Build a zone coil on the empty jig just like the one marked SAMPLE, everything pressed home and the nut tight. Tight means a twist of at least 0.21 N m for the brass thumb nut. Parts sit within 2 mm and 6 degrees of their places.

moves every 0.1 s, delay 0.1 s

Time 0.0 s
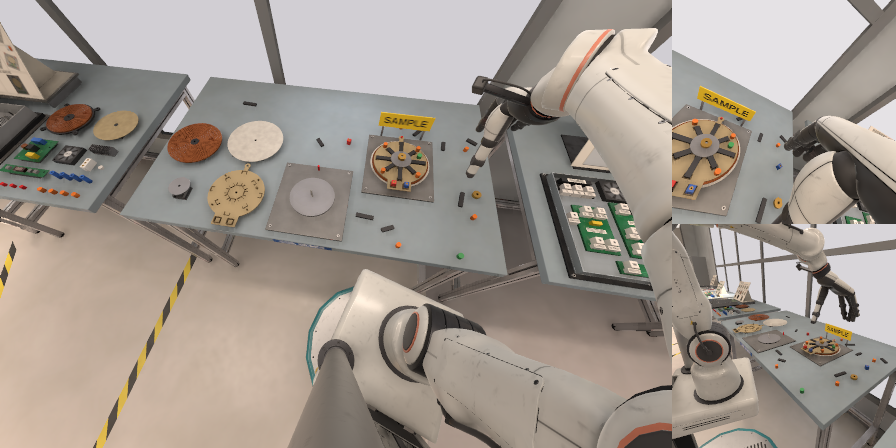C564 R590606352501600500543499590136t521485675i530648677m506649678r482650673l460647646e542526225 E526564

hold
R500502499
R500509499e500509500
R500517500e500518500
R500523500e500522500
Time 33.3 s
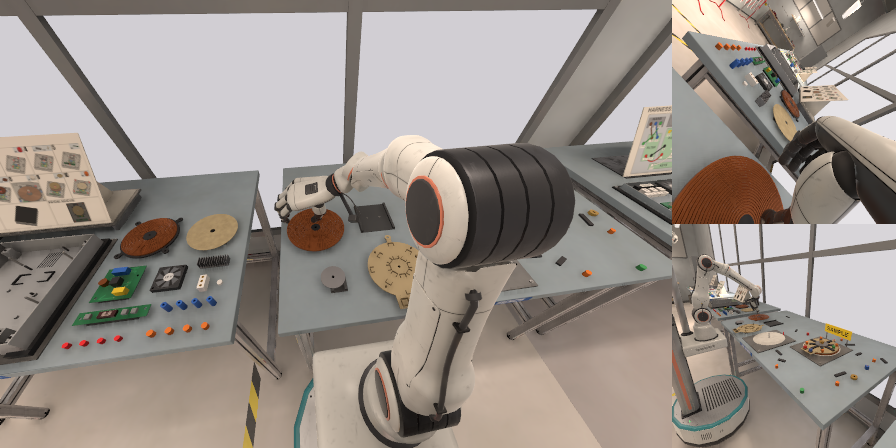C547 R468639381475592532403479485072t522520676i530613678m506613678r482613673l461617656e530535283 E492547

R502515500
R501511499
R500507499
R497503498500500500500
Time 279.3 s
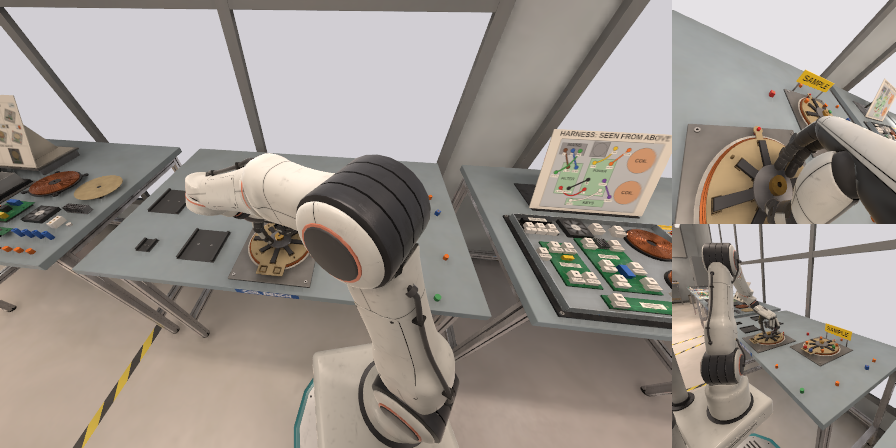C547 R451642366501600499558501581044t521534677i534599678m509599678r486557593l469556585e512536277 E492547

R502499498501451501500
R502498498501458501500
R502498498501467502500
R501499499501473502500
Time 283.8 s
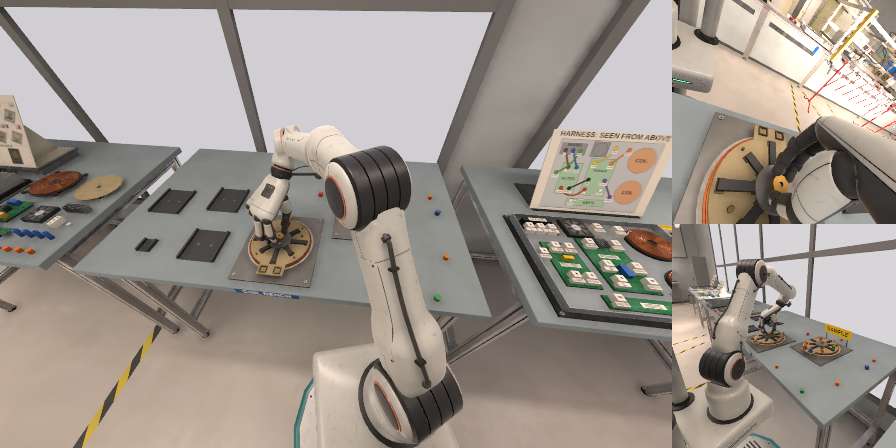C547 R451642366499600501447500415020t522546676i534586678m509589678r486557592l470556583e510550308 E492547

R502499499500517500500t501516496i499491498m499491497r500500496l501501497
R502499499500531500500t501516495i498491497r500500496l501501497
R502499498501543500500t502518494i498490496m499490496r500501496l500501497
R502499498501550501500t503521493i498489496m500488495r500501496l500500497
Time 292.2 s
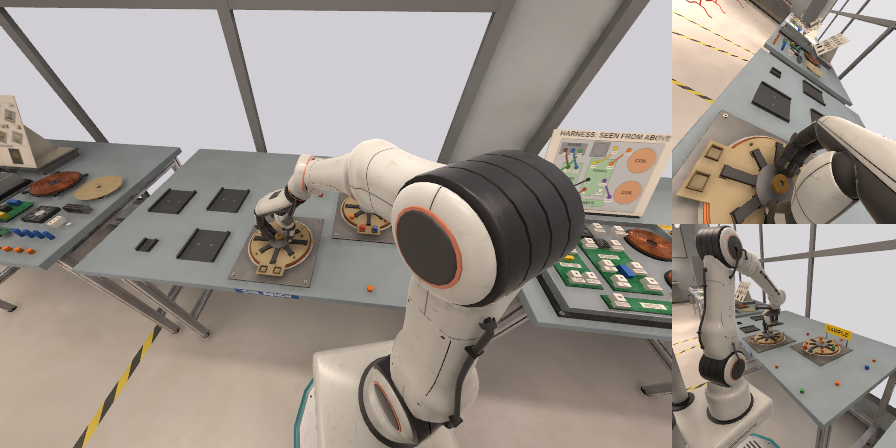C547 R451642365500600502403500523044t521534677i534599678m509599678r486557593l470556584e525534280 E492547

R501500501499460500500
R501500501499454500500
R502500502499450500500
R502500502498447499500
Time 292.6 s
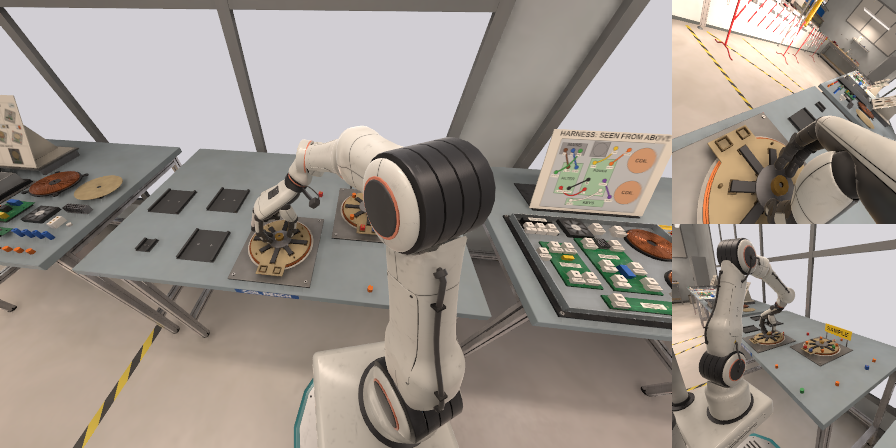C547 R451642366499600503408500460044t521534677i534599678m509599678r486557593l470556584e518541297 E492547

R501501501498452499500
R500501500498470498500
R501500500498486498500
R501499500499495499500
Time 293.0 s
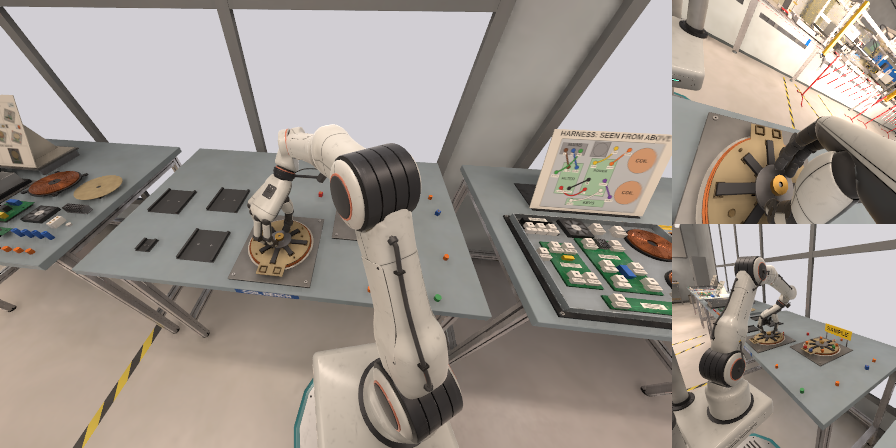C547 R451642366498600502446501416044t521534677i534599678m509599678r486557593l470556584e510549307 E492547

R501500500499499499500
hold
hold
Rt500504500i500497500m500495500
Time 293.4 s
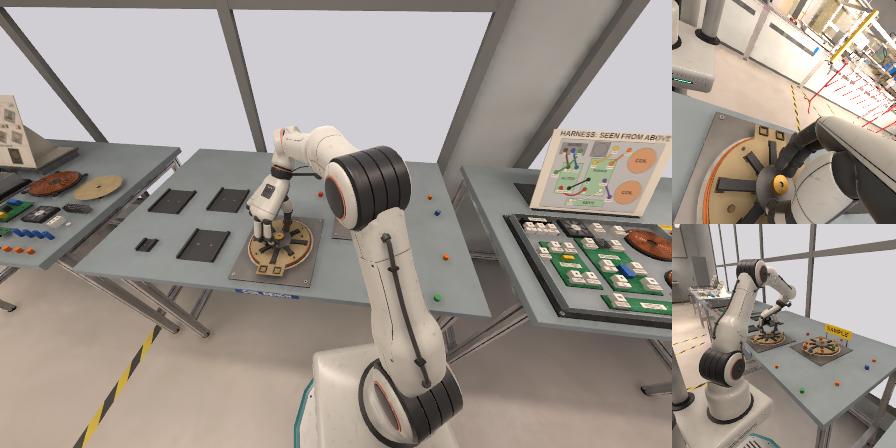C547 R451642366499600501448500415044t521534677i534599678m509599678r486557593l470556584e510550308 E492547

Rt500505500i500496500m500494500
Rt500505500i500496500m500494500
Rt500504500i500496500m500494500
Rt500504500i500496500m500494500
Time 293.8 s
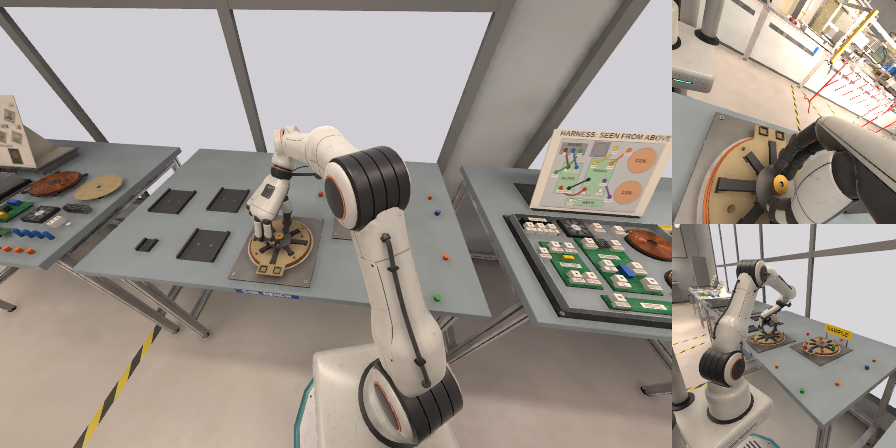C547 R451642366499600501448500415033t522539677i534594678m509593678r486557593l470556584e510550308 E492547

Rt500504500i500496500m500494500
Rt500504500i500495500m500499499
Rt500504500i500495500m500500499
Rt500504500i500495500
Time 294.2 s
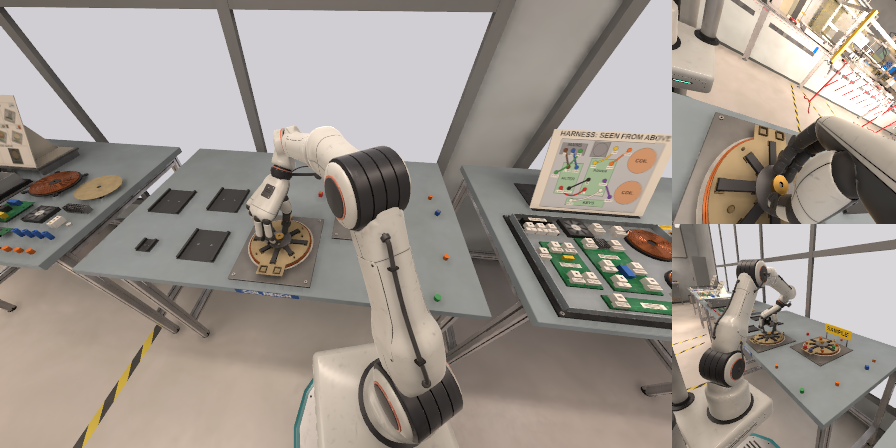C547 R451642366499600501448500415024t522544677i534589678m509589678r486557593l470556584e510550309 E492547

Rt500501500i500499500
Rt500510497i499495498m500494498r500501498l500500498
Rt501519494i498491497m499490496r500500496l500500496
R501499499500504500500t501518494r500500496l501500496
R501499498500517500500t501517495m500490497r500500496l501501496
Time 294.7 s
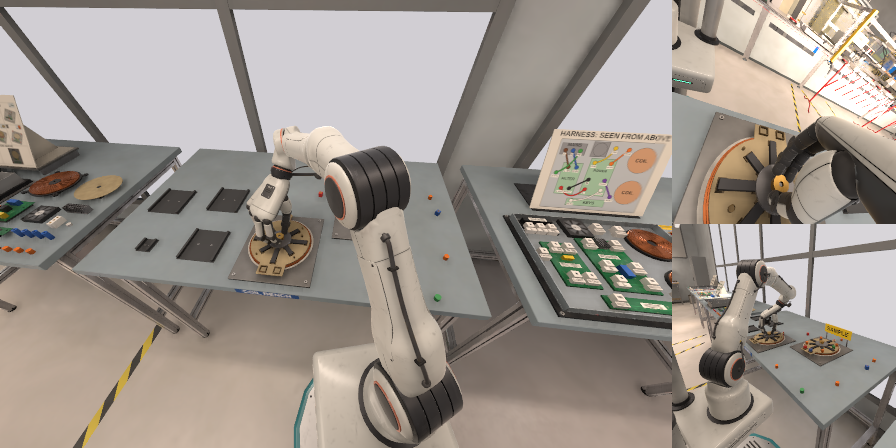C547 R451642366499600501447500415020t522547676i534587678m509589678r486557590l470556581e510550308 E492547

R501499498501531500500r500500496l501501496
R502499498501542501500t502519494i499491497m500489496r500501496
R502499499501549501500t502522493i498490497m499488495r499501496l500501497
R502499499501549501500t503525491i498488496m499487494r499501496l500501497
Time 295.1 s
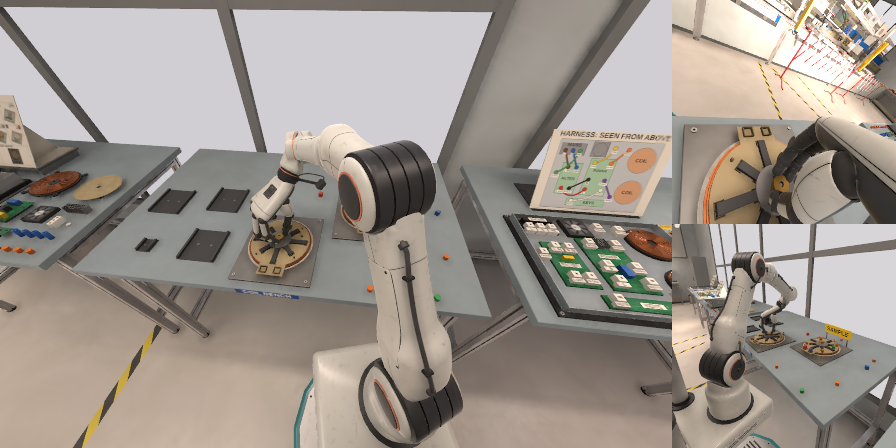C547 R451642366500600500413500451019t521547676i534586678m509589678r487557585l470557577e518541296 E492547

R502499498502549501500t503525492r499501496l500501497
R502499499503543501500m499487495l500501497
R502499499502535501500t503524492r500502498l500501498
R502499499502529500500
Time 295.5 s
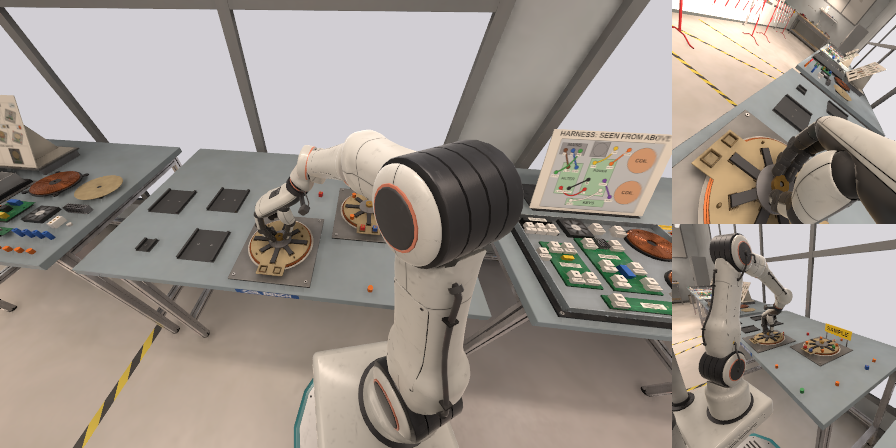C547 R451642366500600500401500517019t521547676i534586678m509589678r486558581l469558573e525534280 E492547

R502499499502528499500
R502499499502525499500r499502499
R502499500502520500500
R503499500501517500500
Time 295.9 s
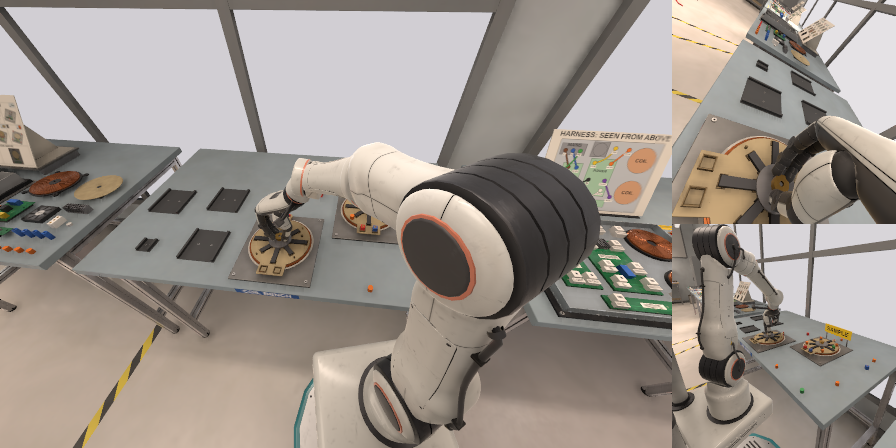C547 R451642365500600500416500554019t522548676i534586678m509589678r486560580l469559572e528532271 E492547

R503499500501517499500
R502499500501517499500
R502499500501516499500
R502499500501516499500
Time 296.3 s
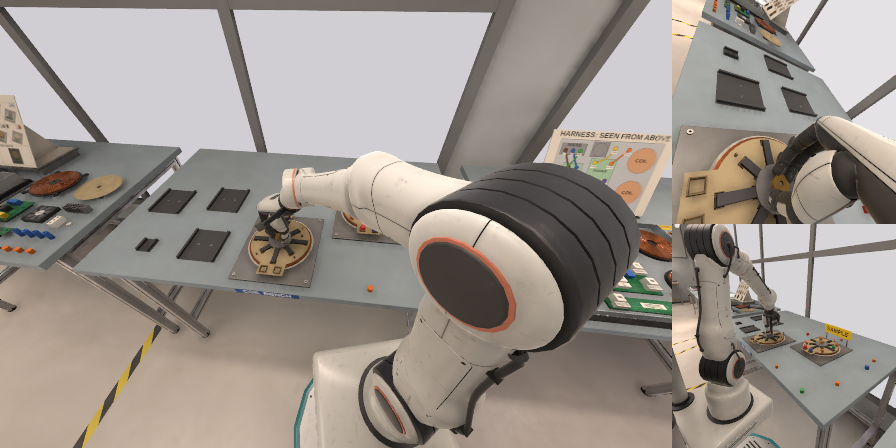C547 R451642365500600500432500574019t522548676i534586678m509589678r485561580l469559572e529532268 E492547

R503499500501516499500
R503499499501515499500
R502499500500516499500
R502499500500518499500
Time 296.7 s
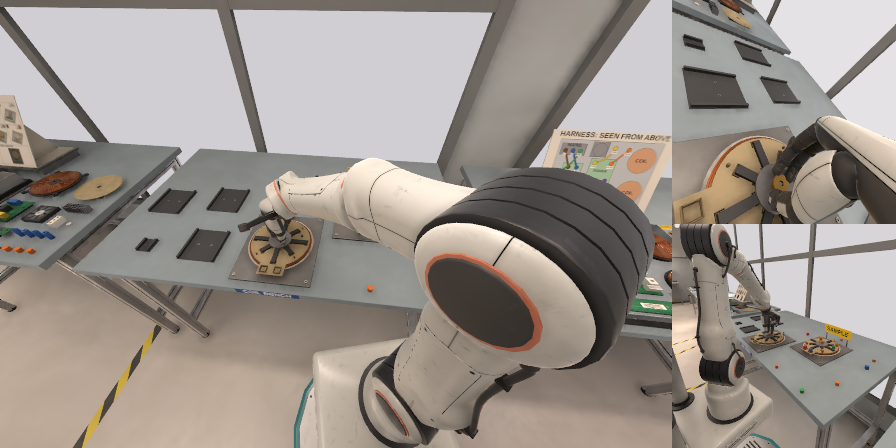C547 R451642365500600501452499588019t522548676i534587678m509589678r485561580l469559572e529532266 E492547

R503499500500518499500
R503499500500518499500
R503499500500524499500
R503499500500532498500
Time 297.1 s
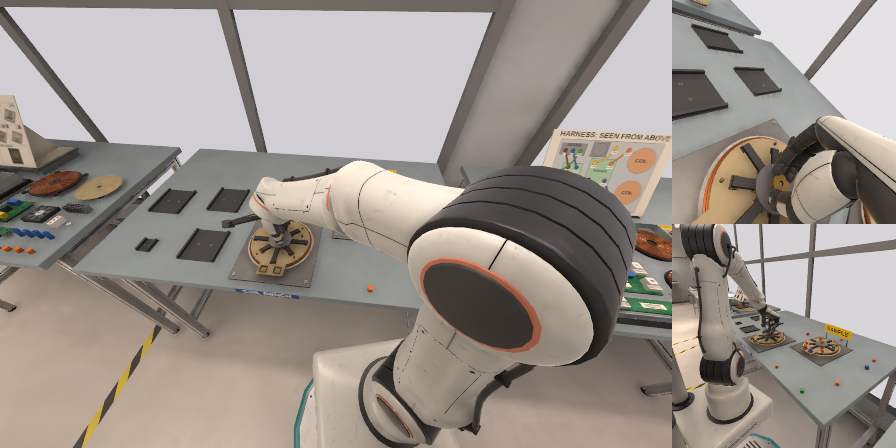C547 R451642365499600500478500597019t523548676i534587678m509589678r485561580l469559572e527532268 E492547

R502499500500537498500
R502499500500542498500t500523492
R503499500500547498500
R503499500500549498500
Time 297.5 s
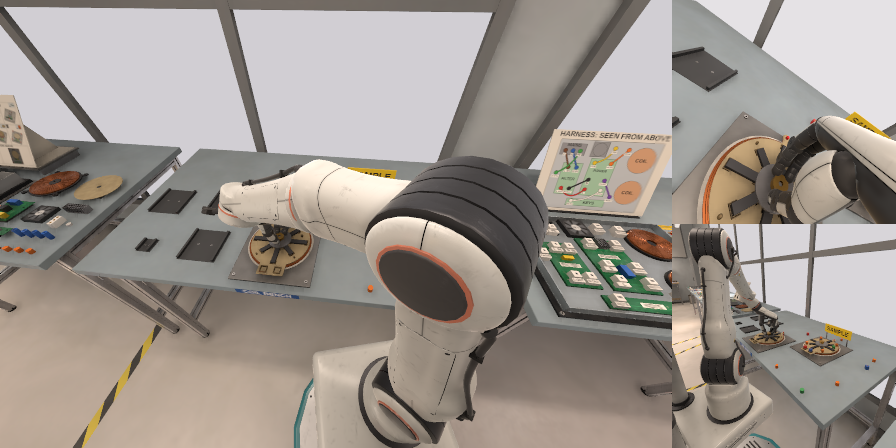C547 R451642365499600500536500593019t523547676i534586678m509588678r485561580l469559572e515535275 E492547

R503499500499551499500
R503499500499550499500
R503499499499543499500
R503499498498533499500t505525492i498491497
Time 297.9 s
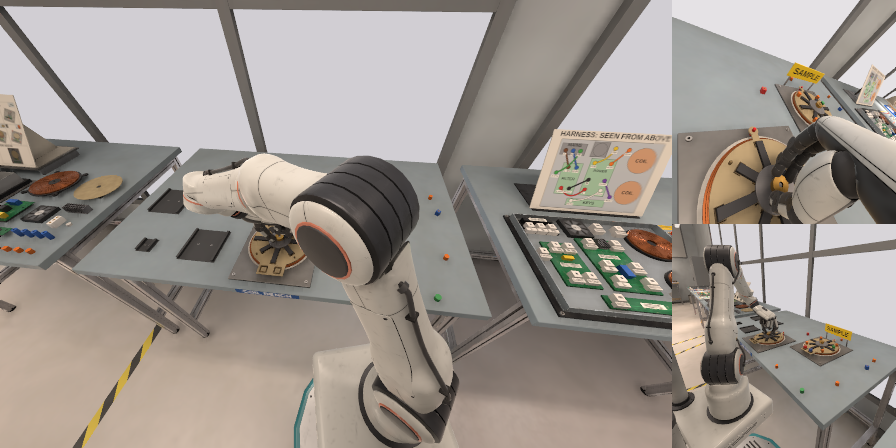C547 R450642366499600501589500545018t518547676i534584677m509588678r485561580l469559572e499543287 E492547

R503499498498518499500
Rt509525492i497491497
hold
hold
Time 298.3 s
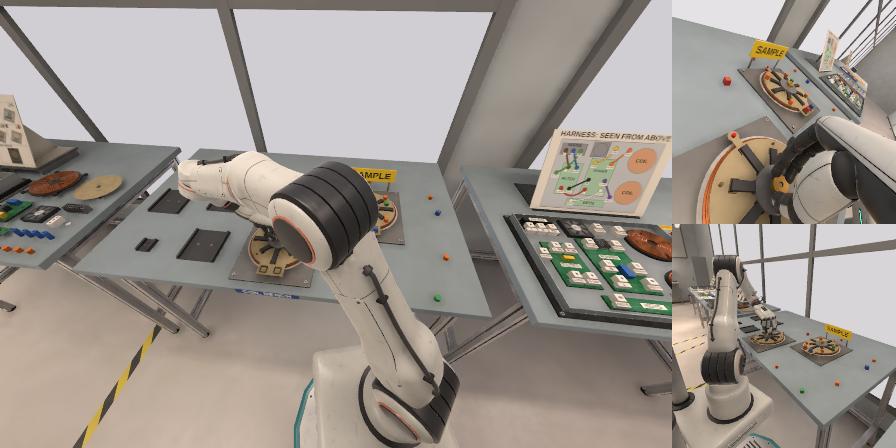C547 R450642366500600500597500524017t517547676i534584677m509587678r485561580l469559572e496546291 E492547

R503499498499512500500t510525492
R503499498499524500500
R503499498499529500500
R503499498499527500500t511525492
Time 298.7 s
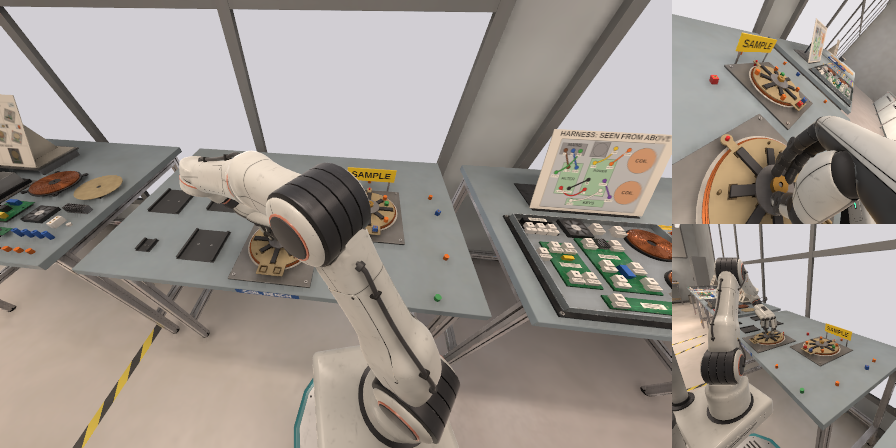C547 R451642366500600500600500503017t517547676i534584677m508587678r485561580l469559572e493551296 E492547

R503499498499517500500
hold
Rt513526492
hold
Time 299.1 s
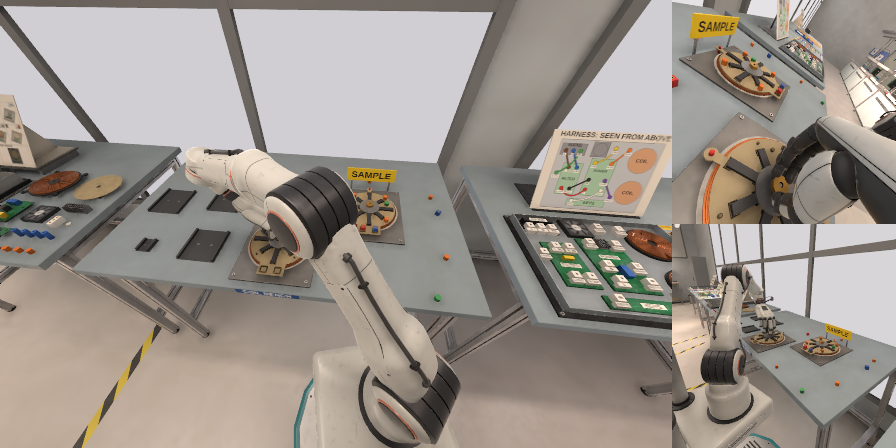C547 R451642366500600500599500483017t517547676i534583677m509587678r485561580l469559572e491553299 E492547

R502499497500503500500
R502499497500513500500t514526491i497490496
R503499498499523500500
R503499498499528501500
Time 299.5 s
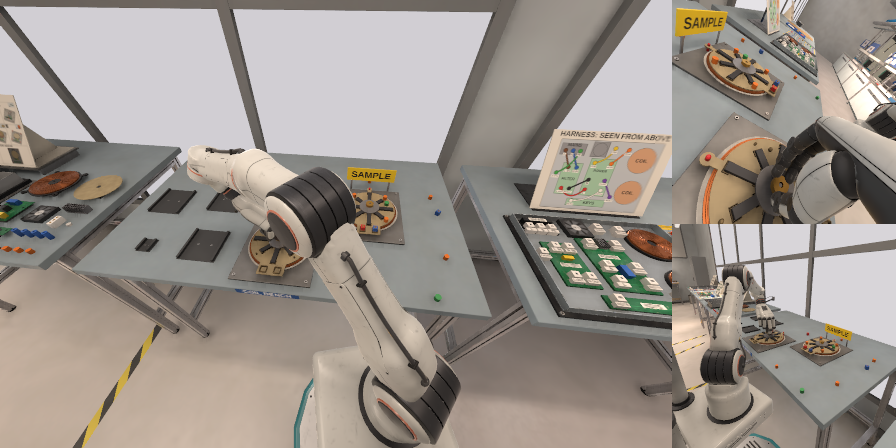C547 R451642366500600500594500467017t517546676i534583677m509587678r485561580l469559572e491556302 E492547

R502499498499527501500t515526491i497491497
R502499497499518500500
hold
hold
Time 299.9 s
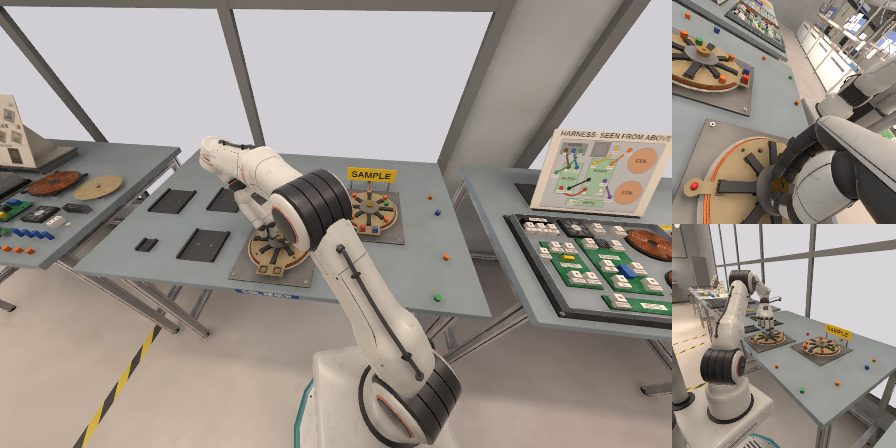C547 R451642366500600500584500445018t517546676i534583677m509587678r485561580l469559572e490559306 E492547

R502499497500513501500t516527491
R502499497500525501500
R502499497499530500500
R501499497499528500500t518527491
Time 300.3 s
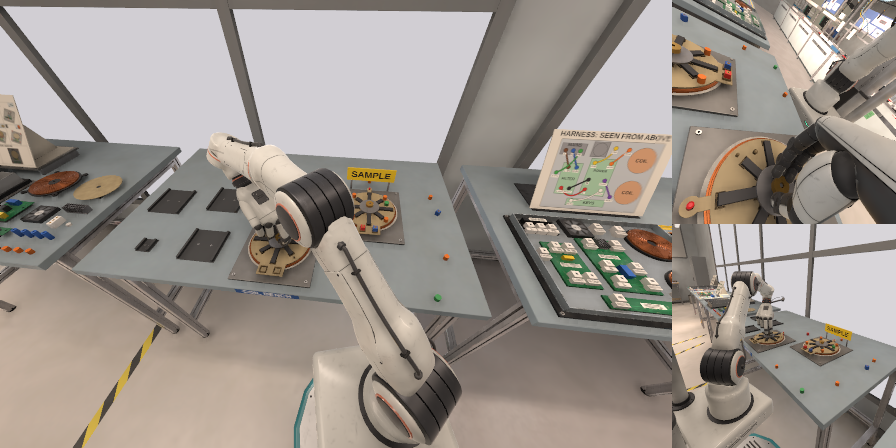C547 R451642367500600501565500424015t526548676i533581676m509588678r485561580l469559572e492561310 E492547

R499499496499518501500t506525491i498492497m499484493
Rt496515495m499482493
Rt489511496m500487495
Ri499495498
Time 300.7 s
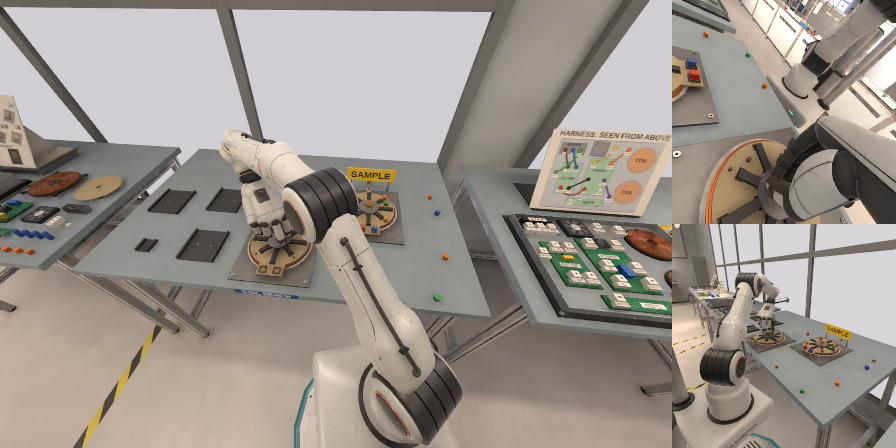C547 R452642367500600500553500415001t535560673i533578676m508587678r485561580l469559572e493561312 E492547

R496499497t493511496
Rt492502499i500501500m500493497r500499502l501499502
R496499497500499501500t489486503i501512502m500504499r500497509l501499505
R496499497500497501500t487475504i502519502m500510500r500498507l501497510
R497499497499496501500t486474504i501517502m500511500r500498510
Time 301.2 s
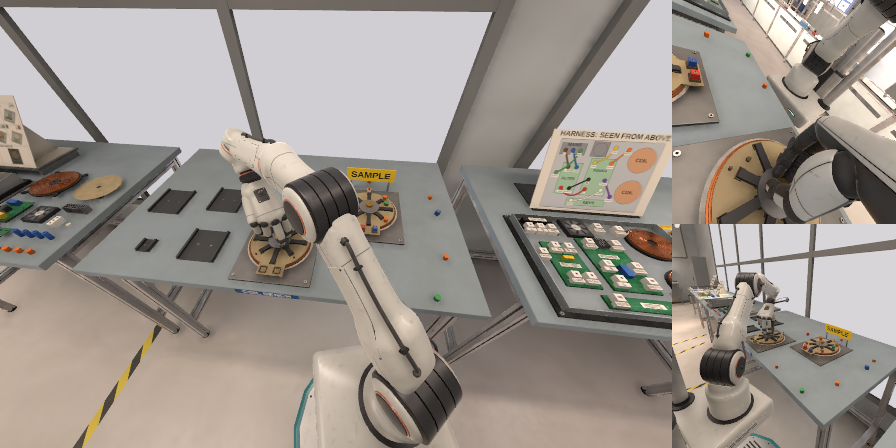C547 R451642367500600501554501416022t530547675i534590677m509592677r486558587l469557578e493561312 E492547

R499500497499496501500t488481501r500499507l501499505
R501499499500496500500t497494500i499502500m500502500r500499504l500500503
R501498499500497500500t500501500r500500502
R501499499500498500500t502503500
